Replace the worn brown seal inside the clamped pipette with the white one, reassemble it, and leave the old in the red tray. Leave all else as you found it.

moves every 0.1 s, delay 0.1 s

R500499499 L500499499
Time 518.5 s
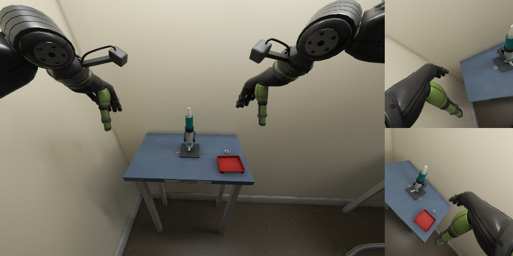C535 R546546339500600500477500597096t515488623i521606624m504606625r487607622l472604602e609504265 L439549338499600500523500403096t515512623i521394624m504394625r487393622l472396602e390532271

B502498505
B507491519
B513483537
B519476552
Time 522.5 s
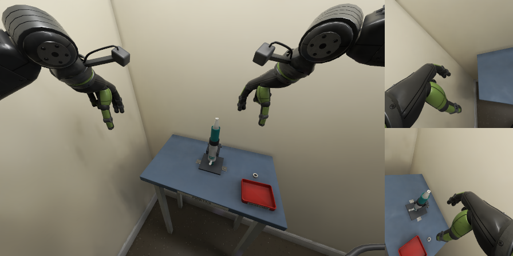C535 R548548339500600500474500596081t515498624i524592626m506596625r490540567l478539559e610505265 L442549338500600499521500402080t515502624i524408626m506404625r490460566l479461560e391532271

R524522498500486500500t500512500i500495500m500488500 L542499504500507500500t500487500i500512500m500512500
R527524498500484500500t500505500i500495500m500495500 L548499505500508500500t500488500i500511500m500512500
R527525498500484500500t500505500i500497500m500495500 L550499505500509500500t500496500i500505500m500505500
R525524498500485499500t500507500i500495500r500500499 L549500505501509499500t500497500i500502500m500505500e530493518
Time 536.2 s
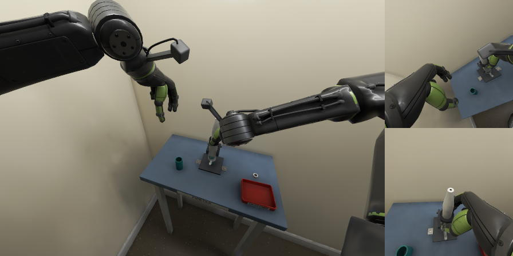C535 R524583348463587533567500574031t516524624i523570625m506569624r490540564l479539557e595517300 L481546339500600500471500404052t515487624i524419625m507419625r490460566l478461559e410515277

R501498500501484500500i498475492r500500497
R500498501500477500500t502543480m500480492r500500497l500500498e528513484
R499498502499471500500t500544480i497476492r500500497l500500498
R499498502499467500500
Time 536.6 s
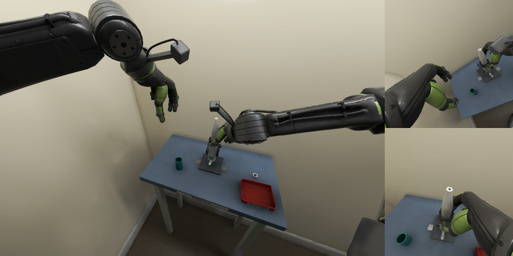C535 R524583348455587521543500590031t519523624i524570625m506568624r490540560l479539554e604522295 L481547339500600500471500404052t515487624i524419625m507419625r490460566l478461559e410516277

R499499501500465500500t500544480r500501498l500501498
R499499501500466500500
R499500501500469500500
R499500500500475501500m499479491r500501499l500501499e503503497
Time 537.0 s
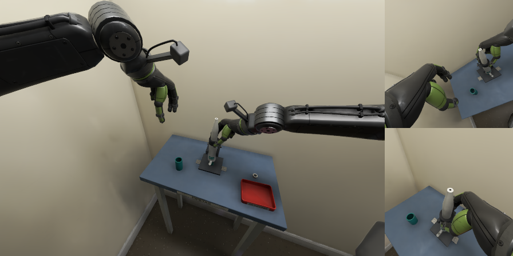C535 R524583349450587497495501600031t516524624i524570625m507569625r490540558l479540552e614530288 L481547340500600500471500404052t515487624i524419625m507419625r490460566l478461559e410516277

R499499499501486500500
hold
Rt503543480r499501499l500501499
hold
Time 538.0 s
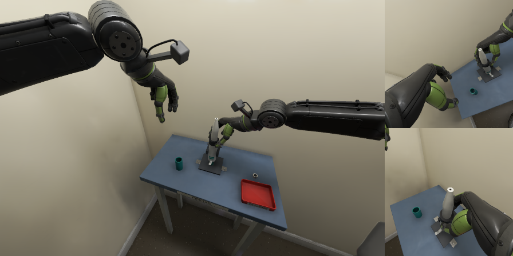C535 R524583349451586489477500597036t516521624i524572625m506572625r491541557l478541551e615530287 L481547339500600500471500404052t515487624i524419625m507419625r490460566l478461559e410515277

Rt500495500i500506500m500506500l501499503
Rt500499500i499500500m500501500l501498504
R499498501t500502500r499501504l501499504
R496498506i500497500l500499504
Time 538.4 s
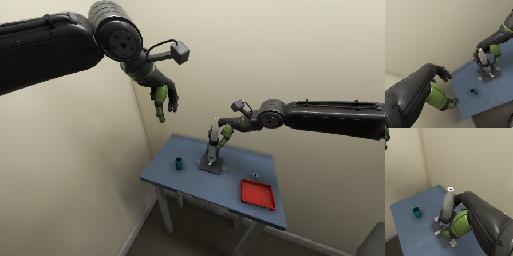C535 R524583349451587489477500597051t515514624i524580625m506579625r491540561l479540555e615530287 L481547340500600500471500404052t515487624i524419625m507419625r490460566l478461559e410516277

R496499509r499501503l500500503
R500499506r500500502
R506499503t500504500
R509499506500500500500t499507500r500499501
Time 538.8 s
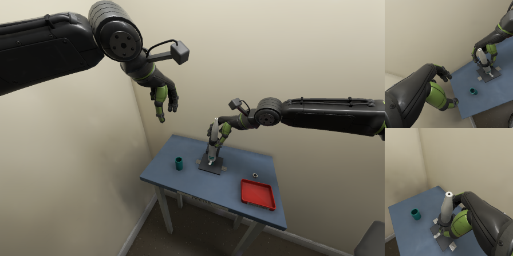C535 R523583352451586488477500597051t516511625i524577625m506578625r490541565l478539559e614530289 L481547340500600500471500404052t515487624i524419625m507419625r490460566l478461559e410516277

R509499511t498508500
R507499514t498509499l500500501
R505499513t499511499
R506499505t501512499
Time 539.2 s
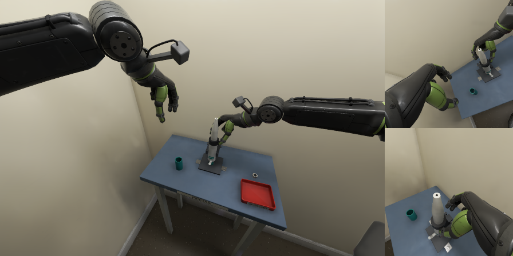C535 R527583356451586488477500597052t514510625i524577625m506578625r490540566l478539559e614531289 L481547340500600500471500404052t515487624i524419625m507419625r490460566l478461559e410516278

R511498491t502510499
R517498469t502503500
R516498457t501496501
R505498467
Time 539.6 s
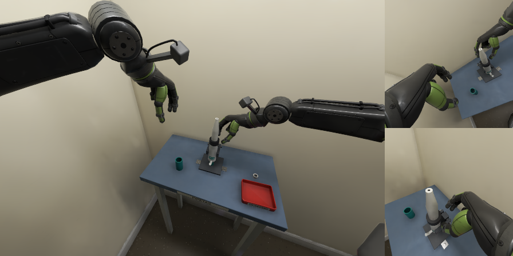C535 R532583352451586488477500597040t515522624i524577625m506578625r490540566l478539560e619535283 L481547339500600500471500404052t515487624i524419625m507419625r490460566l478461559e410516277

R494499485t500495500
R489500500
R485500506t500499500i501500500
R481500506
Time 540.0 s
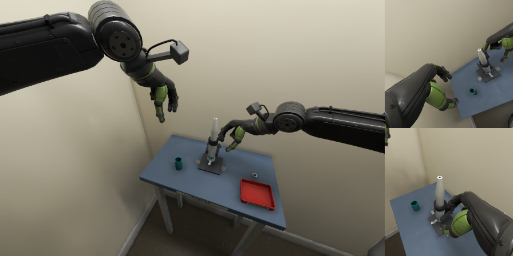C535 R532582345451586489478499598045t515517624i522575625m506578625r490540566l478539560e622538279 L481547340499600500471500404052t515487624i524419625m507419625r490460566l478461559e409516277

R478500502
R477500496i503498500
R479500497i502495500e489492512
R485500508i501494500e487494515
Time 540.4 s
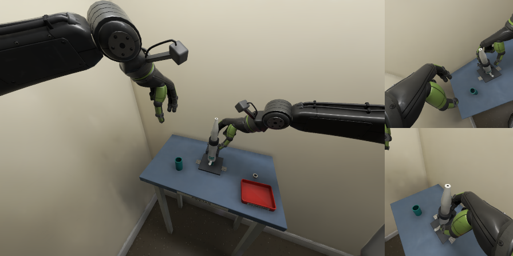C535 R525582347451587489478500598049t515517624i524582625m506579625r490540566l478539560e617531284 L481547339500600500471500404052t515487624i524419625m507419625r490460566l478461559e410516277

R494500517i500497500m500496500e489495513
R504499514i499500500m500498500
R511499507
R513499508
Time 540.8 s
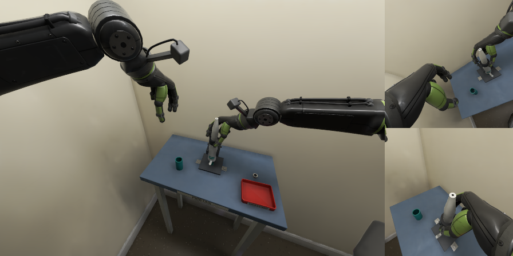C535 R523583351451586488477500597049t517512625i525576625m506577625r490540566l478539560e613529289 L481547340500600500471500404052t515487624i524419625m507419625r490460566l478461559e410515277

R510498511t497506499m500501500
R506498514t497508499
R504499513t498510499
R507499505t500510499
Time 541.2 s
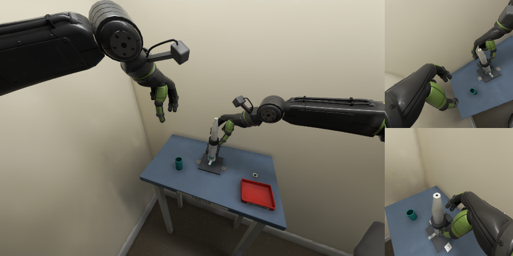C535 R527583356451586488477500597051t514511624i524577625m506577625r490540566l478539560e614531289 L481547340500600500471500404052t515487624i524419625m507419625r490460566l478461559e410516278

R511499491t502509500
R516498469t502502500
R516498458t502497501
R506498467
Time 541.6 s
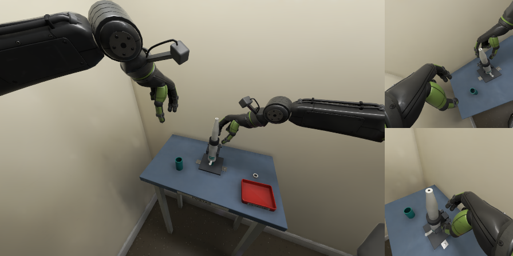C535 R532583352451586488477500597041t514521624i524577625m506578625r490540566l478539560e619535283 L481547339500600500471500404052t515487624i524419625m507419625r490460566l478461559e410515277

R494499484t500496500
R488500500t500498500
R485500507
R482500506i502503501
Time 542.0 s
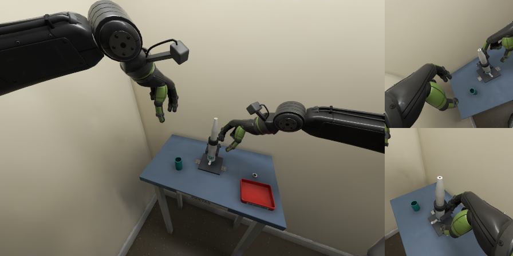C535 R532582345451587489478499598045t515516624i522575625m506578625r490540566l478539560e622538280 L481547340499600500471500404052t515487624i524419625m507419625r490460566l478461559e409516277

R478500502
R477500496i503499500
R479500497i502496500
R485499508i501495500m500498500e488493514
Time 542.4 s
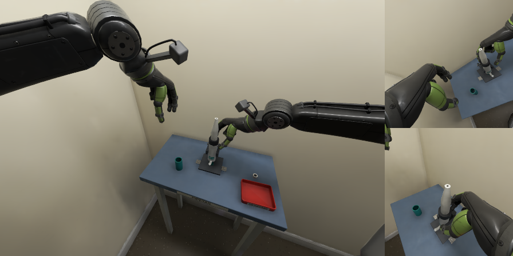C535 R525582347451587489478500598049t515516624i524582626m506579626r490540566l478539560e617531284 L481547339500600500471500404052t515487624i524419625m507419625r490460566l478461559e410516277

R493499517i500497500
R504500514i499499500
R510499507
R513499507t498505500
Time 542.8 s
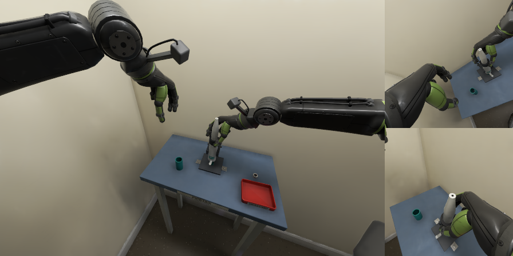C535 R523582352451586488477500597050t517512625i525577626m506577625r490540566l478539560e614530289 L481547340500600500471500404052t515487624i524419625m507419625r490460566l478461559e410515277

R511498511t497507500
R506499514t497508499
R505499514t498510499
R511499510t500510499
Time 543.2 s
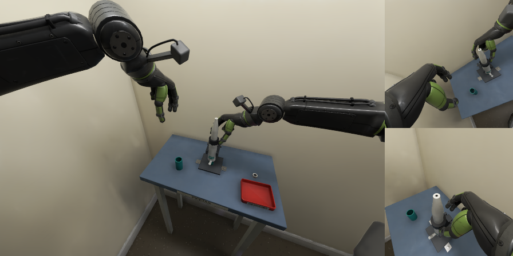C535 R527582356451586488477500597051t514511625i524577626m506577625r490540566l478539560e614532289 L481547340500600500471500404052t515487624i524419625m507419625r490460566l478461559e410516278

R515499505t501508499
R510498501t501500500
Rt501497501
Rt501496501
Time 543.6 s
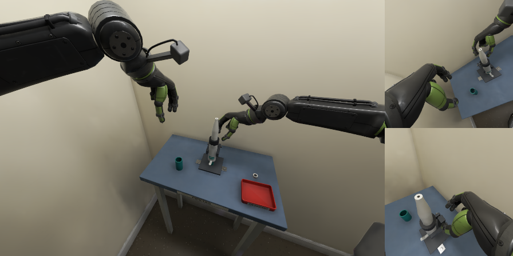C535 R532582359451586488477500597042t514521624i524577626m506577625r490540566l478539560e616534287 L481547339500600500471500404052t515487624i524419625m507419625r490460566l478461559e410515277

hold
R500499491
R504499467
R506499452
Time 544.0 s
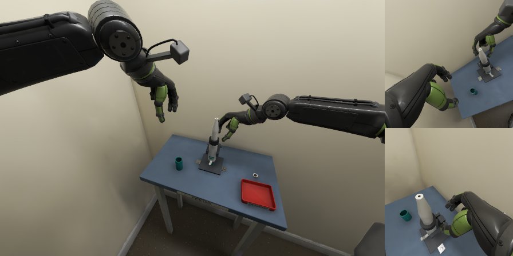C535 R532582358451586488477500597045t515517625i524577626m506577625r490540566l478539560e617534287 L481547339500600500471500404052t515487624i524419625m507419625r490460566l478461559e410515277

R500498462
R493499483
R488500499
R485500506
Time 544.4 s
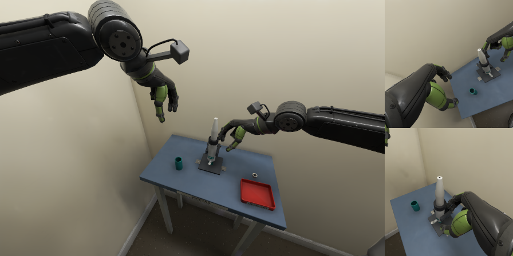C535 R533582344451586490478499598046t515517625i522579626m506577625r490540566l478539560e622539279 L481546340499600501471500404052t515487624i524419625m507419625r490460566l478461559e409516278

R481500505
R479500502i502497500
R477500497i503495500e489490513
R479500497i502492500
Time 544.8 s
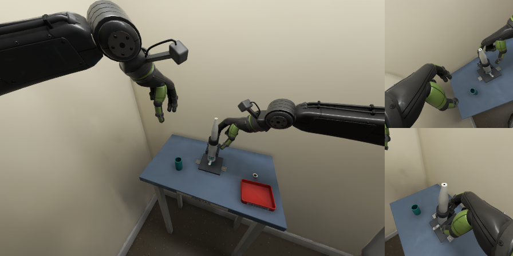C535 R527582347451587489478500598048t515517625i523583626m506577625r490540566l478539560e618533283 L481547339500600500471500404052t515487624i524419625m507419625r490460566l478461559e409516277

R485500508
R493499517
R503499514i499501500
R511499507i499502500
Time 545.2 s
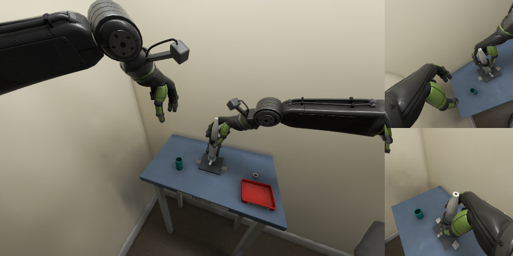C535 R521582351451587488477500597046t515515625i525575626m506577626r490540566l478539560e613529290 L481546339500600500471500404052t515487624i524419625m507419625r490460566l478461559e410515277

R513499507
R511499511t497507499
R507499515t497509499
R505499514t498512499
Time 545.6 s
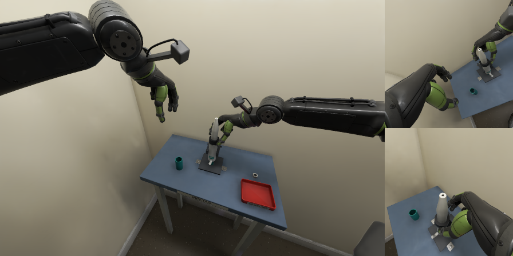C535 R526582354451586488477500597053t516509625i524577626m506577626r490540566l478539560e614531289 L481546340500600500471500404052t515487624i524419625m507419625r490460566l478461559e410515278

R506499506t500513499
R510499491t502511499
R516498470
R516497458t501498501
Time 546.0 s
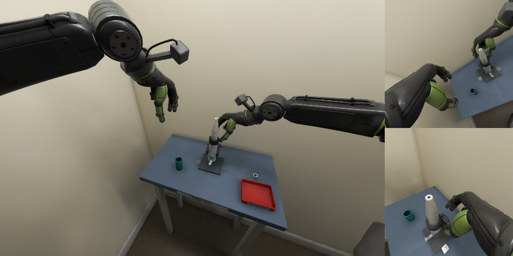C535 R529582356451586488477500597042t514520624i524577626m506577626r490540566l478539560e616533287 L481547340500600500471500404052t515487624i524419625m507419625r490460566l478461559e410515277

R505498467t501495501
R494499484t501495501
R488500499
R484500506
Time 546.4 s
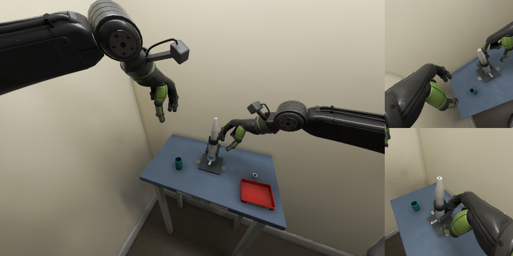C535 R533582344451586489478499598045t515518624i522579626m506577626r490540566l478539560e622539279 L481546340499600501471500404052t515487624i524419625m507419625r490460566l478461559e409515278

R481500506t500499500
R479500502e488488514
R477500496i503495500e489490513
R479500497i502493500
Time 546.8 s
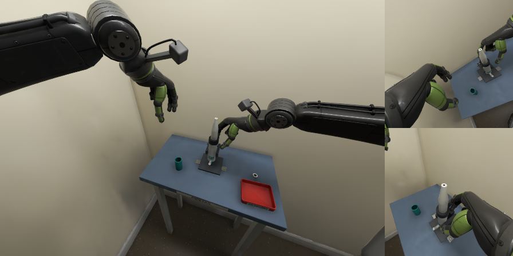C535 R527581347451586489478500598048t515517624i523582626m506577626r490540566l478539560e618533284 L481547339500600500471500404052t515487624i524419625m507419625r490460566l478461559e409516277

R485500508i501493499
R493500517i500497499
R503499514i499501500
R510499507
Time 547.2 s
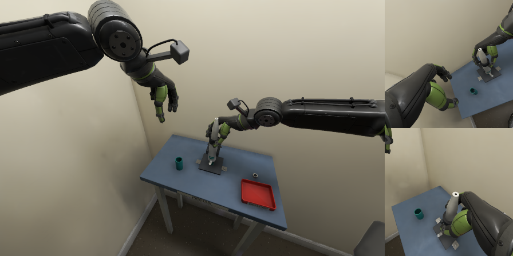C535 R521582351451587488477500597046t515515625i525574625m506577626r490540566l478539560e613530290 L481547339500600500471500404052t515487624i524419625m507419625r490460566l478461559e410515277

R513498508t498505500
R511498511t497507499i500501500
R507499514t497509499i500501500
R504499514t498511499
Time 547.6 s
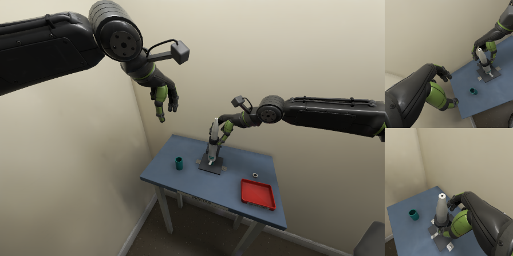C535 R526582354451586488477500597053t516509625i524577625m506577626r490540566l478539560e614532289 L481547340500600500471500404052t515487624i524419625m507419625r490460566l478461559e410516278

R506499506t500513499
R511499491t502511499
R516498470t502506500
R515498458t502498501
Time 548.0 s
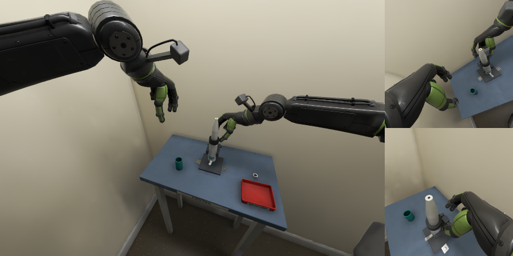C535 R530582356451586488477500597042t513521624i524577625m506577626r490540566l478539560e616533287 L481547340500600500471500404052t515487624i524419625m507419625r490460566l478461559e410516277

R505498467t501495501
R495499484
R488499500t500497500
R484500506i501497500
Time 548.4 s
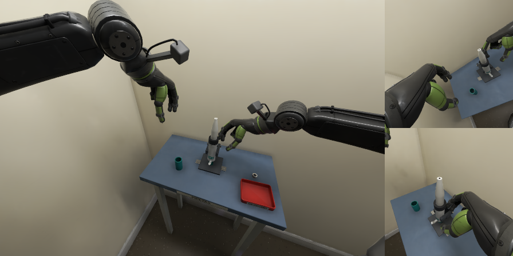C535 R533581344451586489478499598046t515518624i523580625m506577626r490540566l478539560e622540279 L481546340499600500471500404052t515487624i524419625m507419625r490460566l478461559e409516278

R481500505e489489514
R479500502i502497500
R477500497i502494500
R479500497i502492500
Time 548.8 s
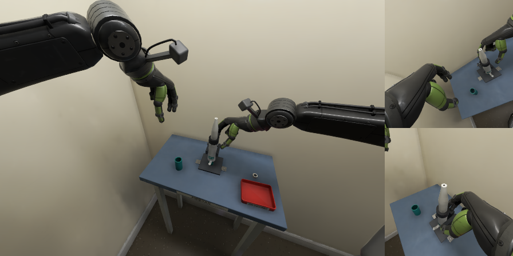C535 R527581347451586489478500598048t515517624i523582625m506577626r490540566l478539560e618534284 L481547339500600500471500404052t515487624i524419625m507419625r490460566l478461559e409516277

R485499508
R494499517i500498500
R504499514i499502500
R511499507
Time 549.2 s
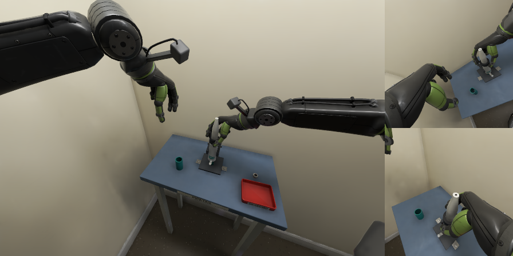C535 R521581350451586488477500597045t515516624i525575625m506577626r490540566l478539560e613530289 L481546339500600500471500404052t515487624i524419625m507419625r490460566l478461559e410515277

R512499507
R510499511t499506500
R505499514t499508500
R504499514t500509500
